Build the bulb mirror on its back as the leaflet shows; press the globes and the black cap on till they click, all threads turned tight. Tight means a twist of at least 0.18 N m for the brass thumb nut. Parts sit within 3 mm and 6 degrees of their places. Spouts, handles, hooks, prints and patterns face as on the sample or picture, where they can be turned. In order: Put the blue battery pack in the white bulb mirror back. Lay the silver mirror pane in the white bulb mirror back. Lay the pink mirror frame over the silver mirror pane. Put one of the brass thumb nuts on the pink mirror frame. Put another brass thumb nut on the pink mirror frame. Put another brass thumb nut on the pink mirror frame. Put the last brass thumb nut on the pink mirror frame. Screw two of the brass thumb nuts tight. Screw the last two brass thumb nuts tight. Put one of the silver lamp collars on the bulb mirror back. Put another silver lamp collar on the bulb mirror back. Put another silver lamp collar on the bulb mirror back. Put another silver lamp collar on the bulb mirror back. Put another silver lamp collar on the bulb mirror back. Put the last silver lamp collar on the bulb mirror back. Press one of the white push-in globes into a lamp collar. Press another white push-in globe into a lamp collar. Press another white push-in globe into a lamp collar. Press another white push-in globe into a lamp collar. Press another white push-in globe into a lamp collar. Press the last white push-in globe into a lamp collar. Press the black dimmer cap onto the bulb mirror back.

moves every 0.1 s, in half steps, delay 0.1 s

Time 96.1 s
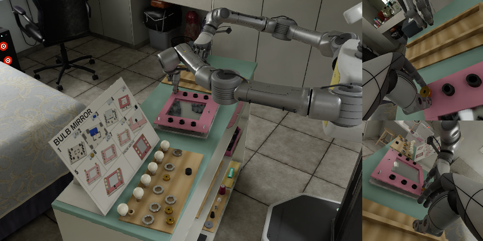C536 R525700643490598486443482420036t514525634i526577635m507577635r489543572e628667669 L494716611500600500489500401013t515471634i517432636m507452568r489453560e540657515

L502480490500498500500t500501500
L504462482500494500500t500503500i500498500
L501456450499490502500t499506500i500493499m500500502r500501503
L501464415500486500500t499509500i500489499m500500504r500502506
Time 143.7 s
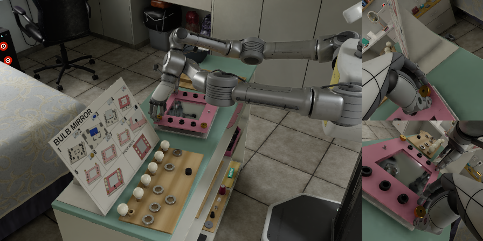C536 R494716611500600500475500403028t515529634i526574635m507573635r489543571e582673620 L476716557500600500548500588026t515470634i525428635m507427635r489457570e535652503

R506498496t500499500
hold
hold
hold
hold
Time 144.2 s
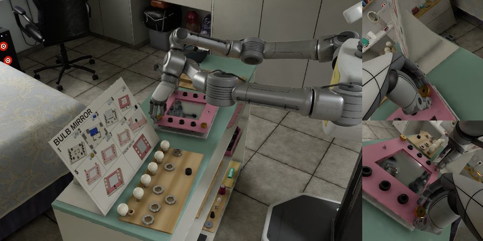C536 R494716611500600500475500403028t515529634i526573635m507573635r489543571e582673620 L477716557500600500548500588027t515471634i525428635m507427635r489456571e535652503

hold
R505498498500502500500t501504500i500497500m500497500 Lt500497500i500503500m500503500
Rt501505500i500496500m500495500 Lt501496500i500505500m500505500
R505498498500502500500t501505500i500496500m500495500
R506496496500502500500t500499500i500496500m500495500 L503498497500502500500t501497500i500505500m500501500
R506496496500504500500i500495500m500499500 L503498497500504500500t500498499i500501499m500502499
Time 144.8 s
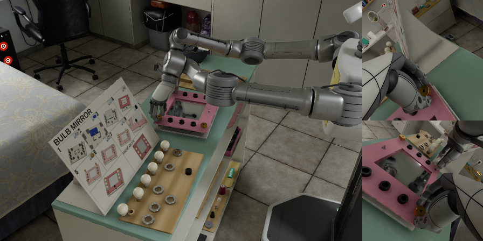C536 R494716611500600500474500403022t515532635i526569635m507569635r489543571e582673620 L477716557500600500548500588021t515468634i526431635m507430636r489456571e535652503

R505498498500506500500i500495500 L503498499500506500500t501492498i499504499m500505498r500500498
R504498500500512500500t500503500i500499500m500499500 L503498499500512500500t501486496i499506498m500507497r500500497
R504498500500522500500t501510498i499498499m500495498r500500499 L505496498500522500500t501489497i499505499m500505498r500500497
R507498499500550500500t502516496i499495498m500492497r500500497 L503496497500550500500t501489497i499506498m500506498r500500497
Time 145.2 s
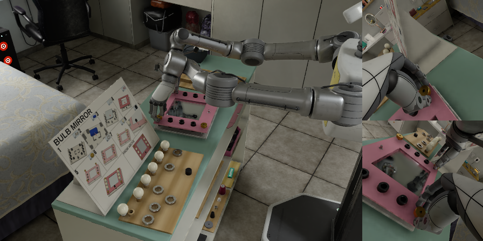C536 R494716610500600500470500405022t515530635i526566636m507568636r489543571e584675621 L477716556500600500552500585019t516467634i525432635m507431635r489456570e534652501

R505498498500580500500t502518494i498491497m500491496 L503498499502580501500t501488497r500500497
R506498496499602502500t501517495r500500497 L503496497502602501500t501486496i499507498m499507498r500500497e484478399
R506498496501610503500t501516495r500500497 L503496497501612498500t501485495i499507498m499508497r500500497
R506498496499614502500t501516495m499490496r500500497e528576473 L502496496501614498500t501484495r500499497
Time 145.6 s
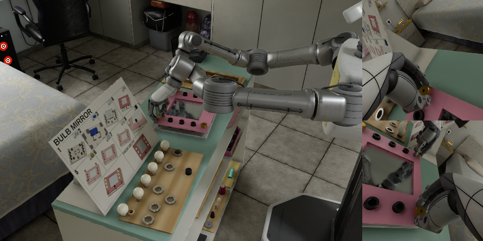C536 R494716611501600500427501432018t516533634i526567635m507568635r489543568e593693627 L477716556500600500587500549019t516467634i525432635m507432635r489456566e531648486

R504498495500616500500t501515496r500500497 L502496496503616499500t501485496r500499497
R504496495500616500500t501515496r500501497 L502496496502616501500t501485495i499507498r500499497e505494410
R504498495502614501500t501514496r500501497e483510451 L502496496502616501500t501484495r500499498
R504496495502604501500t501514496i498490497r500501497e476484471 L502496496503606499500t501484495e507478459
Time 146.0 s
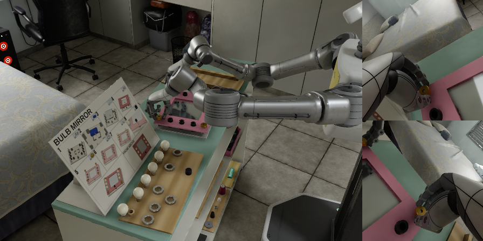C536 R495716610501600499400501507018t516534634i526568636m506569636r489544565e597706620 L477716556500600499595499469018t516467634i525433635m506432635r489455562e531646466

R503496497503590499500t500513496r500501497e470468480 L501496498503590499500t501485496r500498499
R503498497503580499500t500513496e466456483 L499496497503578499500t500485496
R505498498503576499500t500513496r500501499e463450481 L499496497502576501500t500485496
R504496500501576498500t500513496r500502499 L500496500502574501500t500485496e493542521
